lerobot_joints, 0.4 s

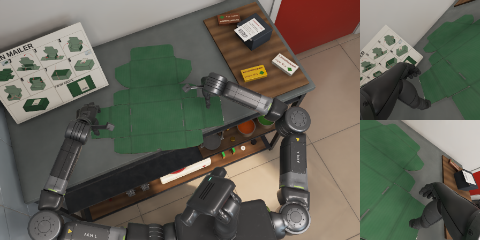R joints 104 20 -78 80 67 -91 62, 608 -60 919, -19 2 -98, 98 -7 -19, 77, tips 15 2 125, 21 93 125, 4 93 125, -12 95 122, -27 93 108. L joints -32 111 51 101 88 -55 27, 559 387 961, 8 0 -100, -99 8 -8, 79, tips 15 0 125, 21 -94 126, 4 -94 125, -12 -95 122, -28 -96 107. Torso joints 169. Base. Camera -51 112 2191, 41 -3 -91, -17 -98 -4
{"right_j1.pos": 103.9, "right_j2.pos": 20.3, "right_j3.pos": -78.0, "right_j4.pos": 80.1, "right_j5.pos": 67.5, "right_j6.pos": -91.2, "right_j7.pos": 61.5, "right_grip.pos": 80, "right_thumb_x.pos": 15.2, "right_thumb_y.pos": 1.7, "right_thumb_z.pos": 124.9, "right_index_x.pos": 21.0, "right_index_y.pos": 93.2, "right_index_z.pos": 125.2, "right_middle_x.pos": 4.1, "right_middle_y.pos": 93.4, "right_middle_z.pos": 125.3, "right_ring_x.pos": -12.4, "right_ring_y.pos": 95.3, "right_ring_z.pos": 121.6, "right_little_x.pos": -26.9, "right_little_y.pos": 93.1, "right_little_z.pos": 107.7, "left_j1.pos": -31.7, "left_j2.pos": 110.5, "left_j3.pos": 50.5, "left_j4.pos": 100.5, "left_j5.pos": 88.5, "left_j6.pos": -55.0, "left_j7.pos": 26.5, "left_grip.pos": 82, "left_thumb_x.pos": 15.1, "left_thumb_y.pos": -0.4, "left_thumb_z.pos": 124.6, "left_index_x.pos": 21.0, "left_index_y.pos": -93.7, "left_index_z.pos": 125.5, "left_middle_x.pos": 4.1, "left_middle_y.pos": -94.1, "left_middle_z.pos": 125.3, "left_ring_x.pos": -12.4, "left_ring_y.pos": -95.0, "left_ring_z.pos": 121.6, "left_little_x.pos": -27.8, "left_little_y.pos": -96.0, "left_little_z.pos": 106.6, "t1.pos": 168.9, "forward.pos": 0.0, "left.pos": 0.0, "turn_left.pos": 0.0}

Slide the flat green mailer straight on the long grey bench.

{"right_j1.pos": 102.0, "right_j2.pos": 20.2, "right_j3.pos": -78.7, "right_j4.pos": 79.8, "right_j5.pos": 65.8, "right_j6.pos": -89.5, "right_j7.pos": 61.6, "right_grip.pos": 83, "right_thumb_x.pos": 15.3, "right_thumb_y.pos": -1.0, "right_thumb_z.pos": 124.6, "right_index_x.pos": 21.0, "right_index_y.pos": 94.2, "right_index_z.pos": 124.9, "right_middle_x.pos": 4.1, "right_middle_y.pos": 93.9, "right_middle_z.pos": 125.3, "right_ring_x.pos": -12.5, "right_ring_y.pos": 95.1, "right_ring_z.pos": 121.7, "right_little_x.pos": -28.2, "right_little_y.pos": 96.3, "right_little_z.pos": 106.0, "left_j1.pos": -48.0, "left_j2.pos": 133.2, "left_j3.pos": 52.4, "left_j4.pos": 70.4, "left_j5.pos": 108.0, "left_j6.pos": -58.5, "left_j7.pos": 12.9, "left_grip.pos": 83, "left_thumb_x.pos": 15.2, "left_thumb_y.pos": 1.2, "left_thumb_z.pos": 124.4, "left_index_x.pos": 21.0, "left_index_y.pos": -93.9, "left_index_z.pos": 125.9, "left_middle_x.pos": 4.1, "left_middle_y.pos": -93.5, "left_middle_z.pos": 125.3, "left_ring_x.pos": -12.5, "left_ring_y.pos": -94.8, "left_ring_z.pos": 121.6, "left_little_x.pos": -27.8, "left_little_y.pos": -96.2, "left_little_z.pos": 107.0, "t1.pos": 168.8, "forward.pos": 0.0, "left.pos": 0.0, "turn_left.pos": 0.0}
